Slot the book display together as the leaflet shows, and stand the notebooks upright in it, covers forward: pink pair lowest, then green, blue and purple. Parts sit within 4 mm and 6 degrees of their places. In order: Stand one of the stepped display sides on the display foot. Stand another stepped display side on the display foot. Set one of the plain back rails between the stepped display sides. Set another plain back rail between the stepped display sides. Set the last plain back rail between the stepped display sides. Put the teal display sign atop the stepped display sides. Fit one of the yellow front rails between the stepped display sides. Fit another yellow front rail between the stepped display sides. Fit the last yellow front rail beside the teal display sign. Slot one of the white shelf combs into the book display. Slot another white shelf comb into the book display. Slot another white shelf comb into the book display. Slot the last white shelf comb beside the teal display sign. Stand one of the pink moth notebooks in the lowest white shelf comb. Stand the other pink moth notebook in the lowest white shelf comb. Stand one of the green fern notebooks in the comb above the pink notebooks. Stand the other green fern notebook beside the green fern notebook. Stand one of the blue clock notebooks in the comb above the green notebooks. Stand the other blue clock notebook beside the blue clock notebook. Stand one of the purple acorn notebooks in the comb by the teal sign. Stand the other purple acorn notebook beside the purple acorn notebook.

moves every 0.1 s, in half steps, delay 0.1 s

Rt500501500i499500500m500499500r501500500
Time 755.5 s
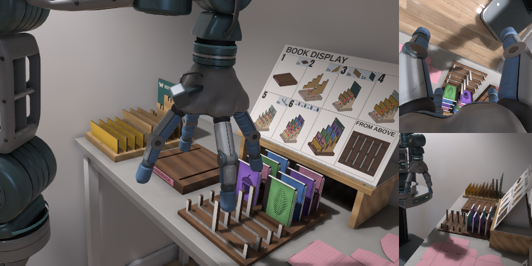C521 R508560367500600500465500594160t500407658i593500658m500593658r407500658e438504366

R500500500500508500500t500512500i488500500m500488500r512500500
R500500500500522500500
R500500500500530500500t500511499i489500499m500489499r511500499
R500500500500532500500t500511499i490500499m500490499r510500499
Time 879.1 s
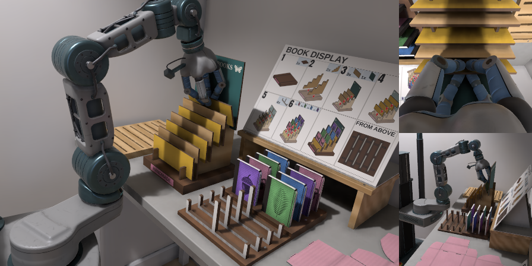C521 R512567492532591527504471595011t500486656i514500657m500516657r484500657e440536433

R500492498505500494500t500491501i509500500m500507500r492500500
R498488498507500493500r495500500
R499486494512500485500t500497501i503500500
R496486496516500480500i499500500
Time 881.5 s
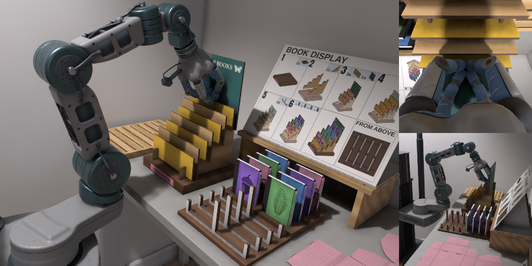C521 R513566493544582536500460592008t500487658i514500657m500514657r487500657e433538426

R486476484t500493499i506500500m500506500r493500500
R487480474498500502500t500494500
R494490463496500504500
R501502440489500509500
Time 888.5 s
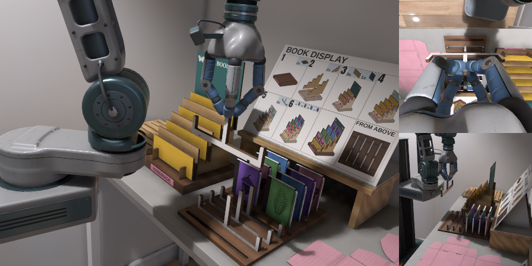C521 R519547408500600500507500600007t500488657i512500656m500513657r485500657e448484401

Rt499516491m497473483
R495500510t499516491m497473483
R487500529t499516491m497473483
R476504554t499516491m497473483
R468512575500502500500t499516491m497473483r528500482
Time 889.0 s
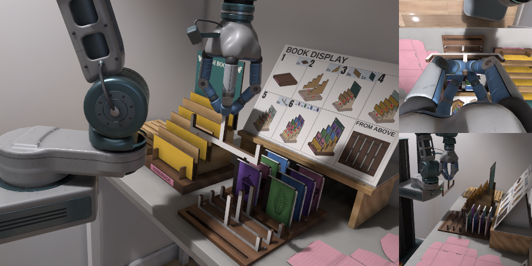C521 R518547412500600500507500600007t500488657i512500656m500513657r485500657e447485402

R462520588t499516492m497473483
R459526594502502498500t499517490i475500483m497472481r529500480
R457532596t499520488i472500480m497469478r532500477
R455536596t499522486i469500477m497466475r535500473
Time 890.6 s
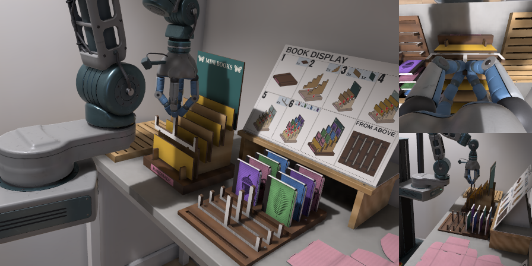C521 R490573474501600501509499600006t500488657i511500656m500513657r486500657e447483420

Rt499522486m497464473
Rt499522486m496464473
Rt499522486m496464473
Rt499522486i469500476m496464473r537500471
R500500500t499522486m496464473
R500504502t499522486m496464473
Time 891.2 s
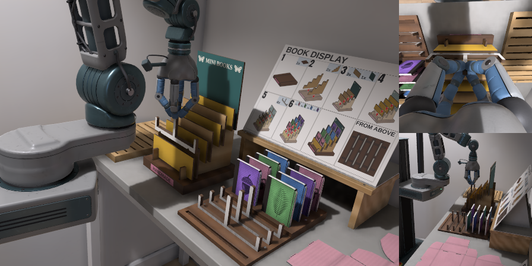C521 R490573474501600501509499600006t500488657i511500656m500513657r486500657e447483420

R502508504t499522486m496464473
R504510504t499522486i469500477m496464473
R504510502t499522486m496464473
R502510500t499522486m496464473
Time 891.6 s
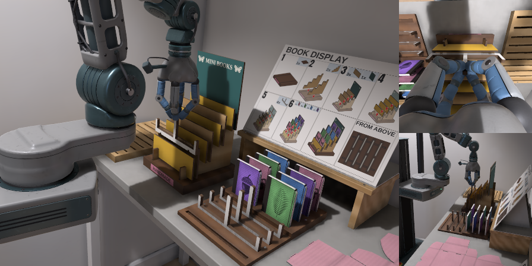C521 R491575475501600501509499600006t500488657i511500656m500513657r486500657e448483422

R500510500t499522486m496464473
R500512500t499522486m496464473
R500512500t499522486m496464472
R500512500t499522486m496464472
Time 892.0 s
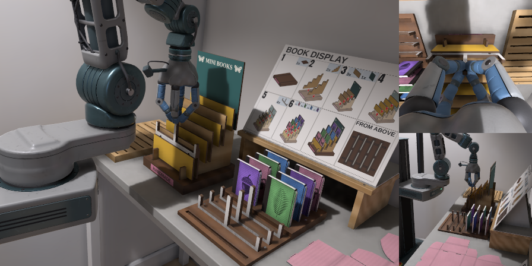C521 R491577475501600501509499600006t500488657i511500656m500513657r486500657e449483423

R498510500t499522486m496464472
R498510500t499522486i470501477m496464473
R500512500t499522486m496464473
R500512500t499522486m496464472
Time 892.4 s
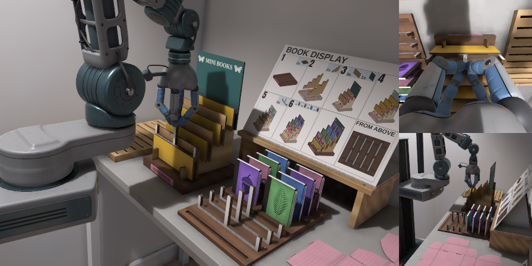C521 R491580475501600501509499600006t500488657i511500656m500513657r486500657e450482424

R500512498t499522486m496464472
R500510500t499522487m496464473
R500510500t499522487i470501478m496464473
R500512500t499522487m496464473
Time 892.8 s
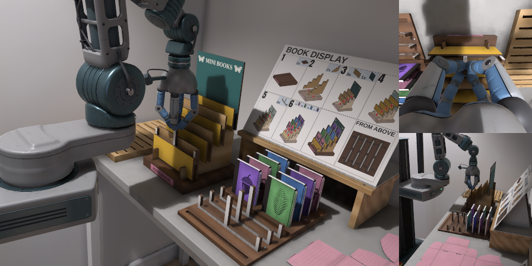C521 R491582475501600501509499600006t500488657i511500656m500513657r486500657e451482425

R500512500t499522486m496464473
R500510500t499522486m496464473
R500510500t499522487m496464473
R500512500t498522487m496464473
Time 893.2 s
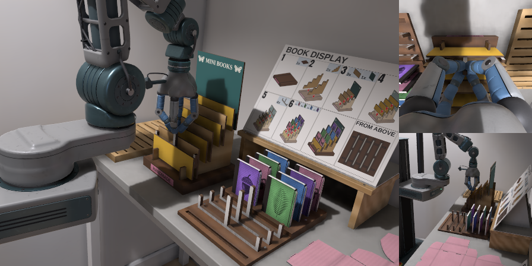C521 R491585475501600501509499600006t500488657i511500656m500513657r486500657e452482426

R500512498t498522487m496464473
R500512498t498522486m495464473
R500510500t498522486m495464472
R500508500t498522487m495464473
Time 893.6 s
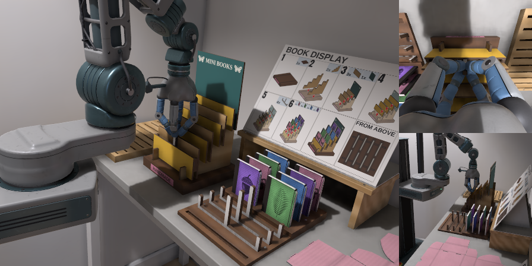C521 R491587475501600501509499600006t500488657i511500656m500513657r486500657e453482427

Rt498522487m495464473
Rt498522487m495464473
Rt498522487m495464473
Rt498522487i471501479m495464473
R500500500t498522487m495464473
Rt498522487m495464473
Rt498522487m495464473
Rt498522487m495464473
Rt499513492i481500488m497477485r525500484
Rt500502499i497500498m499496498r504500498
Rt500498500i502500500m500502500r498500500
Rt500496500i503500500m500504500r496500500
Rt500494500i505500500m500505500r495500500
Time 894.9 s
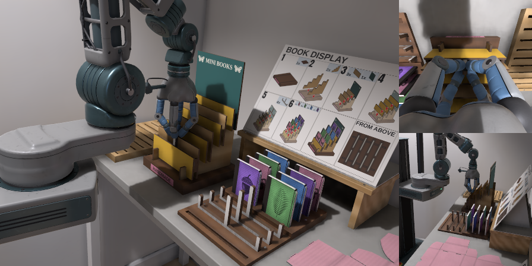C521 R491588475501600501509499600012t500485657i514500657m500516657r483500657e453482428

Rt500494500i506500500m500505500r495500500
Rt500497500i505500501m500503500r498500500
hold
R498494498r501500500
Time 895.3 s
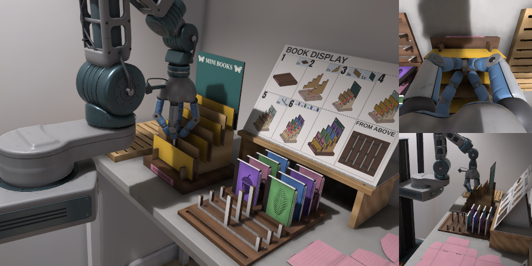C521 R491588475501600501509499600021t500480657i519500657m500520657r479500657e453482428

R494476495
R495460487
R503448476
R517448460
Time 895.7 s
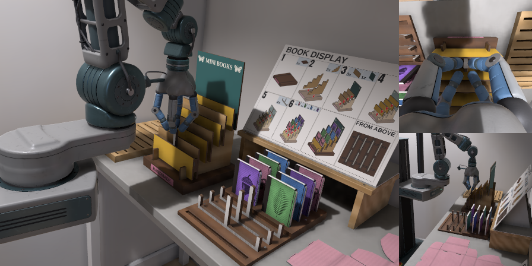C521 R490580472501600501509499600021t500480657i520500657m500520657r480500657e449483421

R537456442
R552470427498500500500
R561484418
R562498414
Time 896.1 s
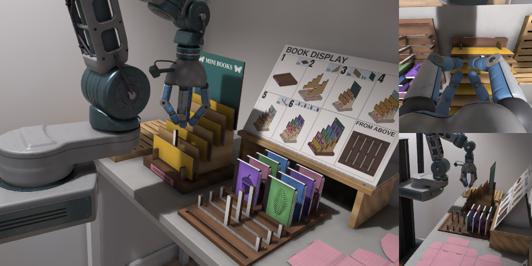C521 R498574460501600501509499600021t500480657i520500657m500520657r480500657e447484415

R558510414
R554520413498498500500
R552532415
R549540417
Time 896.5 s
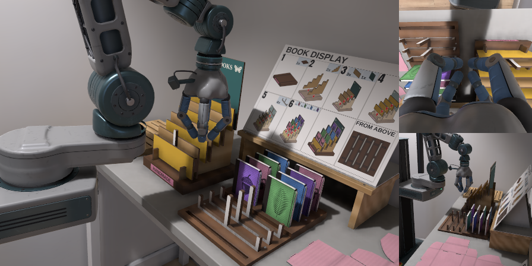C521 R511576442501600501508499600021t500480657i520500657m500520657r480500657e450484411

R547544417500500500500
R545546418
R543546424498498500500
R537542434
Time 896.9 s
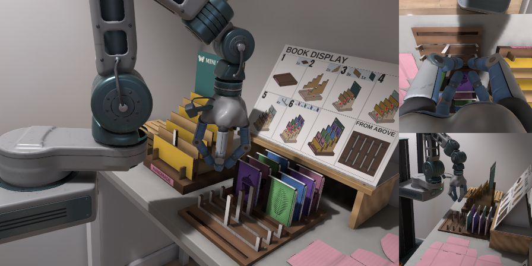C521 R521586424500600501508499600021t500480657i520500657m500520657r480500657e461482408

R530538447
R522536462
R510536481
R503534494
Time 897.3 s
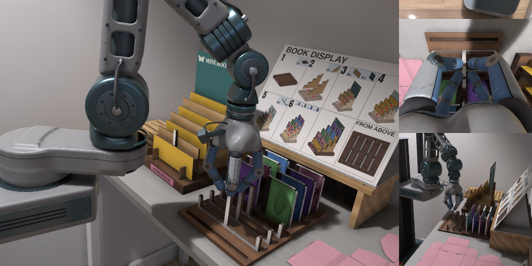C521 R527595414500600500507500600021t500480657i520500657m500520657r480500657e474482406

R500532498
R500524500
R500512500
hold
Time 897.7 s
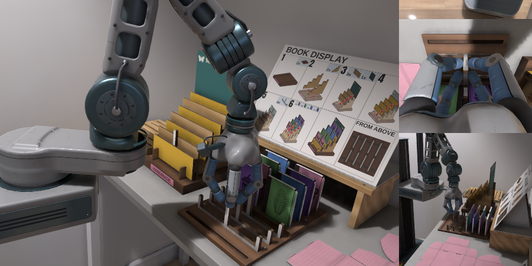C521 R527600414500600500507500600021t500480657i520500657m500520657r480500657e478482407

hold
Rt500504500i495500500m500495500r504500500
hold
Rt500504500i495500500m500495500r504500500
Rt500504500i495500500m500495500r505500500
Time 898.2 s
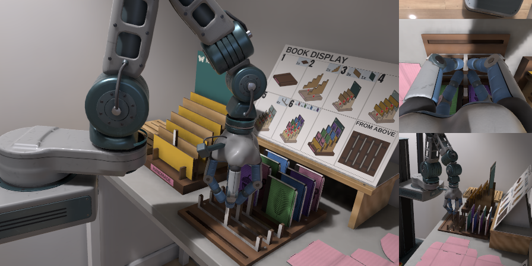C521 R527600414500600500507500600015t500483657i517500658m500517657r482500657e478482407

Rt500504500i495500500m500495500
Rt500502499i496500498m500496498r503500498
Rt500511494i482500489m500482489r517500490
R500502500t500519487i470500478m500470478r530500479
R500496500t500523484i465500473m500465473r535500474
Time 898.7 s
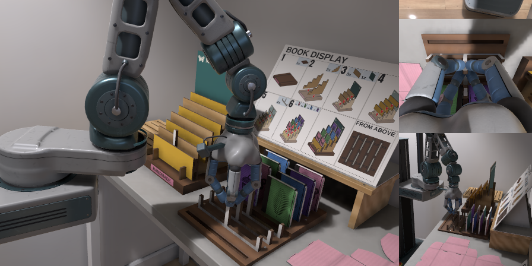C521 R527600414500600500507500600008t500486657i513500657m500513657r486500657e478482407

R500480502t500522485i466500474m500466474
R495464508i467500475
R488452519t500521486
R482442534
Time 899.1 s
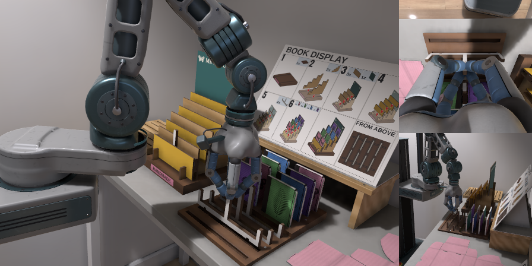C521 R526595415500600500507500600006t500487656i512500656m500512657r486500657e474482406

R474432551
R467424561
R464422567
R464424568502502502500
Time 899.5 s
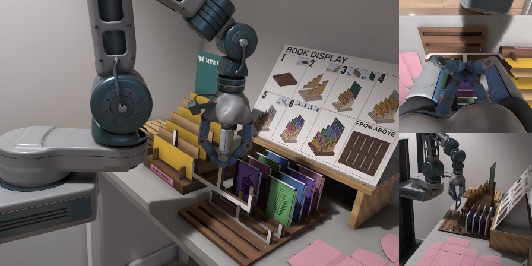C521 R520580426501600500507500600006t500487656i512500656m500512657r486500657e460482407

R464428570
R462432572
R461440580
R462452586
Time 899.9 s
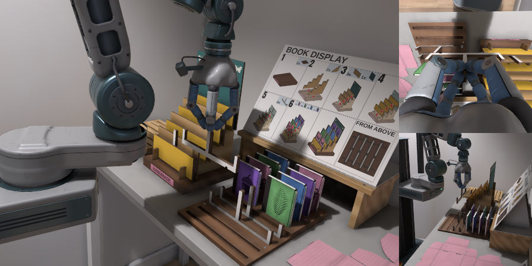C521 R512565440501600500508500600006t500487656i512500656m500512657r486500657e450484408

R465468595500500500500
R467480597
R467490597
R470498591502502500500
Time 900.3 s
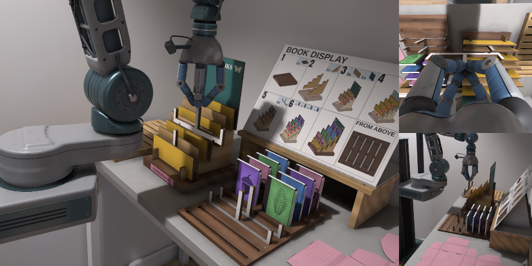C521 R504559460501600500508500600006t500487656i512500656m500512657r486500657e449484413

R475504582
R478506570
R484510557
R491512541
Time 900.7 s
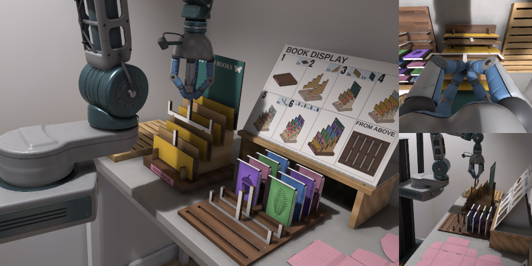C521 R499560477501600500509500600006t500487656i512500656m500512657r486500657e452482422

R498518522
R501518508
hold
hold
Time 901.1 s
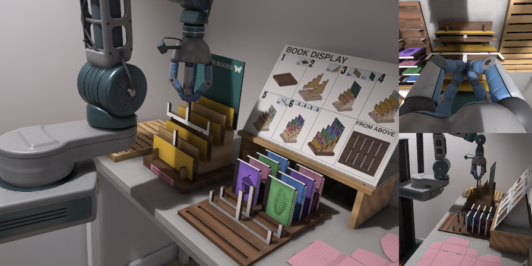C521 R498563481501600500509500600006t500487656i512500656m500512657r486500657e454482426

hold
R502502500
R504506502
R504508502500502498500
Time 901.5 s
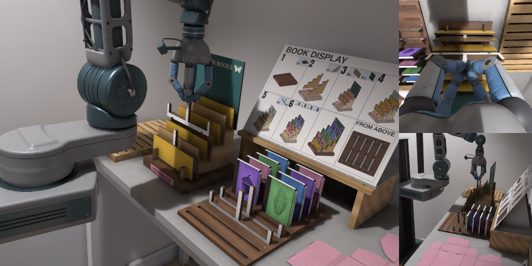C521 R499564482501600501509499600006t500487656i512500656m500512657r486500657e454482426

R504508502502502498500
R502510502
R502512502t500521487m499466474r535500473
R502512502m499466474
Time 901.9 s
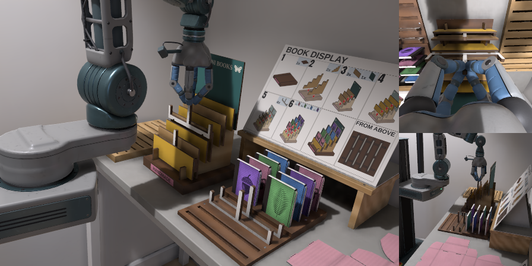C521 R499566482502600502510498599006t500487656i512500656m500512657r486500656e454482427

R500510500m499466474
R500510500m499466474
R500512500m499466474
R498512500m499466474
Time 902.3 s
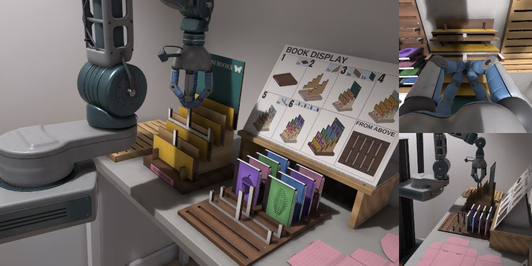C521 R499568482502600502510498599006t500487656i512500656m500512657r486500656e455482427

R498510500m498466474
R500510500m498466474
R500512498m498466474
R500512498m498466474
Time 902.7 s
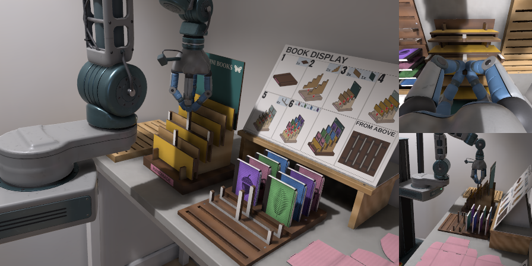C521 R499571482502600502510498599006t500487656i512500656m500512657r486500656e455482428

R500510500m498466474
R500512500i467499475m498466474
R500512500t499520487i467499475m498466474
R500512500i467499475m498466474
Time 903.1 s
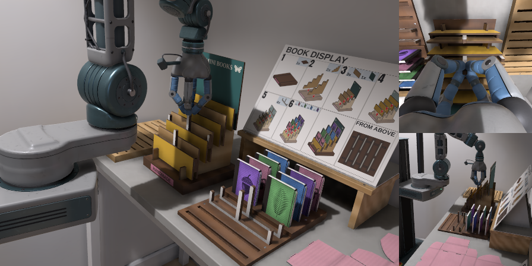C521 R499574482502600502510498599006t500487656i512500656m500512657r486500656e456482429

R500510500i467499475m498466474r535499473
R500510500i467499475m498466474r535499473
R500512500i467499475m498466474r535499473
R500512500i467499475m498466474r535499473
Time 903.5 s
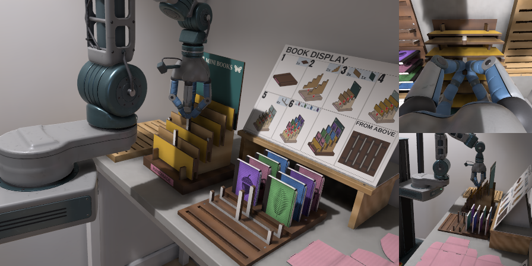C521 R499576482502600502510498599006t500487656i512500656m500512657r486500656e457482429

R500512498i467499475m498466474r535499473
R500510498i467499475m498466474r535499473
R500508500i467499475m498466474r535499473
Ri467499475m498466474r535499473
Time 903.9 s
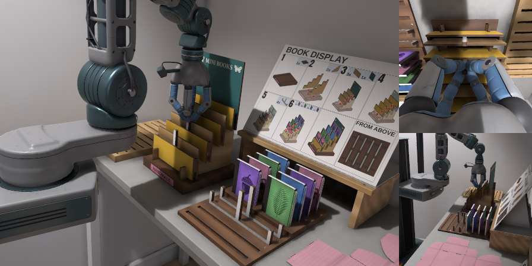C521 R499578482502600502510498599006t500487656i512500656m500512656r486500656e457482430

Ri467499475m498466474r535499473
Ri467499475m498466474r535499473
R500500500i467499475m498466474r535499473
Rt499520488i467499475m498466474r535499473
Rt499520488i467499475m498466474r535499473
Rt499520488i467499475m498466474r535499473
Rt499520488i467499475m498466474r535499473
Rt500511495i482499490m499482489r519499489
Rt500500499i501500500m500501500r500500499
Rt500498500i502500500m500502500r498500500
Rt500496500i504500500m500504500r496500500
Rt500496500i504500500m500504500r496500500
hold
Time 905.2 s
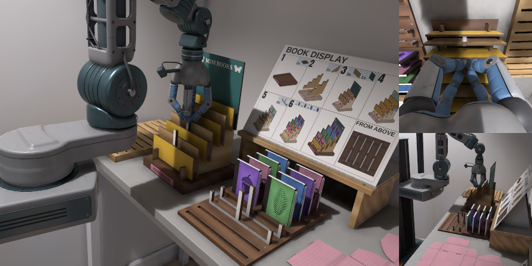C521 R499578482502600502510498599013t500483656i515500657m500516657r482500657e457482430

Ri504500500m500504500
Rt500498501i504500500r498500500
R498492498t500498501m500503500
R496478496t500498501
R500468486r499500501
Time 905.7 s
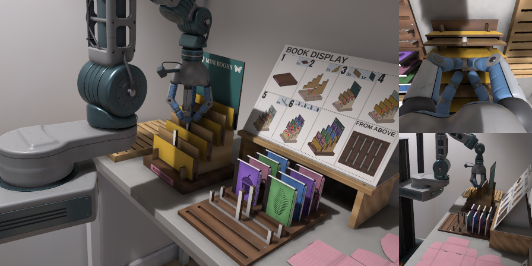C521 R499577482502600502510498599021t500480657i520500657m500520657r479500657e457482430

R507462471i501500501
R520462450500500498500
R534462427
R544470412502498498500
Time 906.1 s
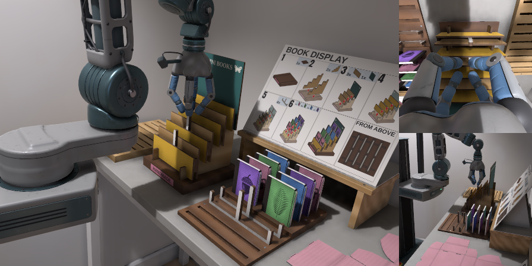C521 R502569474503600502510498599023t500479657i521500658m500521657r478500658e453482420

R549486407
R551508407500500498500
R552526413500500496500
R550542415502498496500
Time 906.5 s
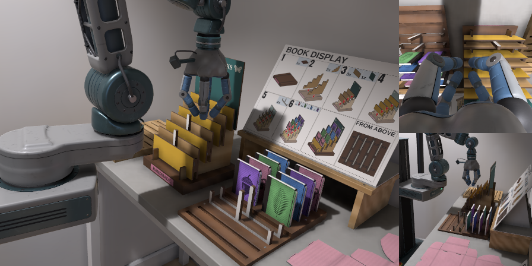C521 R511567457504600504509496599023t500479657i522500658m500521657r478500658e452483414

R549550417503498494500
R547554419503500492500
R547556423505500494500
R544558426504498496500
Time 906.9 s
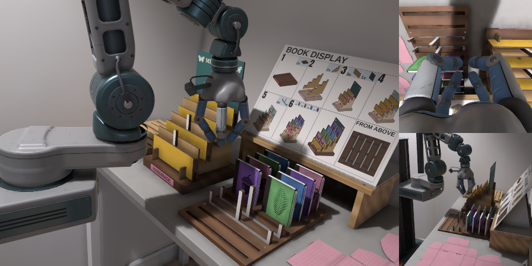C521 R521577439507600506508493599023t500479657i522500658m500521657r478500658e456482410

R544558428502498496500
R539554438501500494500
R532548449500500496500
R522542466
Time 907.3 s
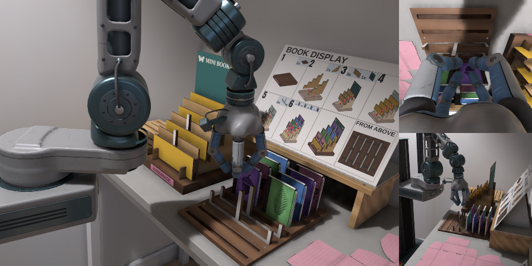C521 R531589425509599509507491599023t500479657i522500658m500521657r478500658e468482407

R512538483500500498500
R503534494
R498532500
R500524500
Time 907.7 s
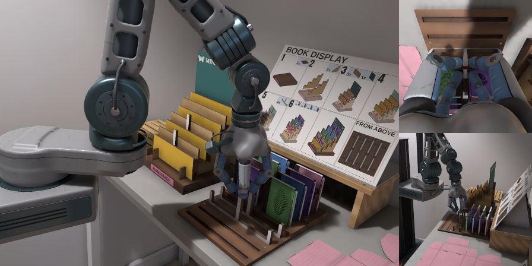C521 R534598420510599509507490599023t500479657i522500658m500521657r478500658e478482406

hold
hold
hold
hold
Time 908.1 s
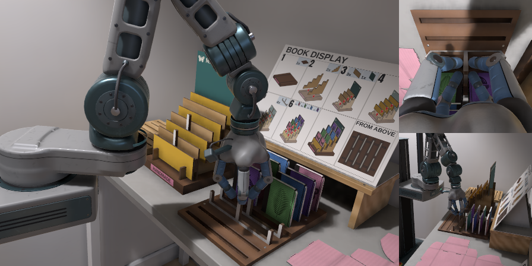C521 R534601420510599509507490599023t500479657i522500658m500521657r478500658e479483406

Rt500504501i494500500m500496501r506500500
hold
Rt500505500i494500500m500495500r506500500
Rt500506500i494500500m500494500r506500500
Rt500506500i494500500m500494500r506500500
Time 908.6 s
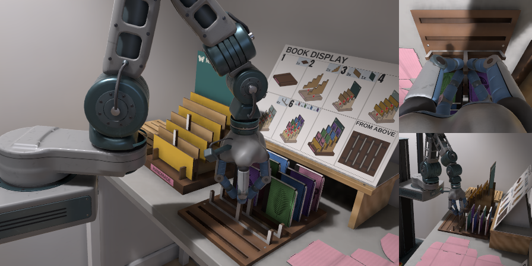C521 R534601420510599509507490599016t500483658i516500658m500518658r484500658e479483406

Rt500506499i499500499m500494499r501500499
R500502500t500509494i485500491m500486492r515500491
Rt500518488i471500481m500473482r529500481
R500498500t500524483i462500472m500463472r537500472
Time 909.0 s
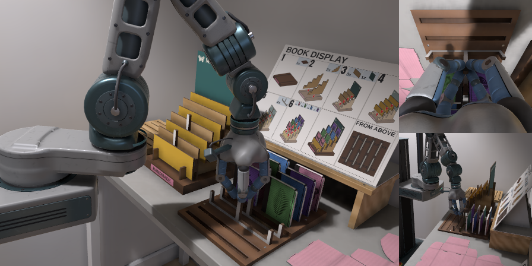C521 R534601420510599509507490599009t500487658i514500658m500515658r486500658e479483406

R498482502i464500473m500465473
R498462504
R492440515t500522485m500464472
R485424529
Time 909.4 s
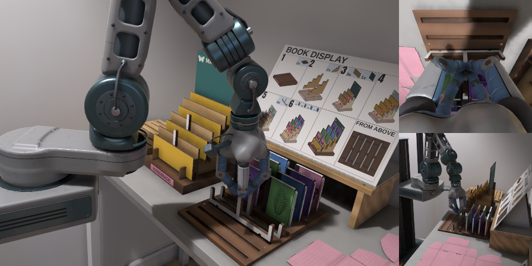C521 R534597420510599509507490599006t500488656i513500657m500514657r487500657e476482406

R478412540
R471404545
R468404549498502502500
R468406555498502504500
